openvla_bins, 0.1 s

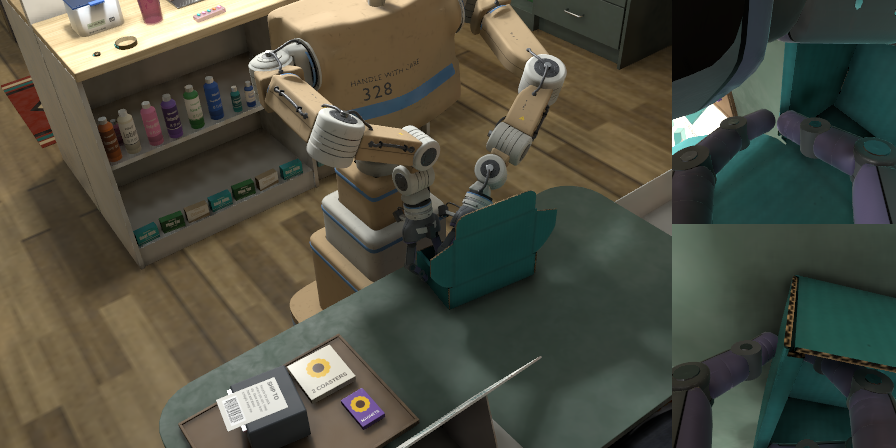R 203 110 1676, 18 89 42, 83 -36 41, 4, tips 0 -10 144, 0 10 146. L 232 105 1603, -41 91 -3, 62 30 73, 1, tips 0 4 141, 0 -14 147. Base. Camera 1196, -9 -77 -64

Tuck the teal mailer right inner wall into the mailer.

129 128 129 123 124 134 0 128 128 128 128 128 128 129 130 129 128 128 128 32 128 130 128 128 128 128 128 128 128
